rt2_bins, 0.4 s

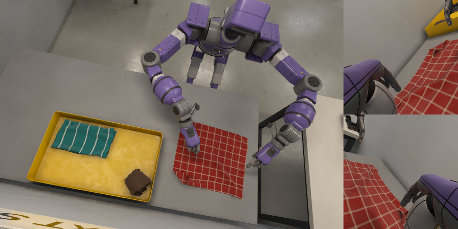R 686 -70 911, 22 15 -96, 78 56 27, 40, tips 15 9 124, 15 84 126, 7 43 74, -10 40 66. L 690 236 910, 23 -14 -96, -82 51 -27, 40, tips 15 -9 125, 15 -85 125, 6 -44 74, -10 -40 66. Base. Camera 939 -240 1882, -38 4 -93, -20 97 12

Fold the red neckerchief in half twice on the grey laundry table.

0 52 110 111 107 156 147 149 128 128 128 128 128 128 128 128 128 128 128 128 60 129 110 147 157 91 147 128 128 128 128 128 128 128 128 128 128 128 128 128 128 128
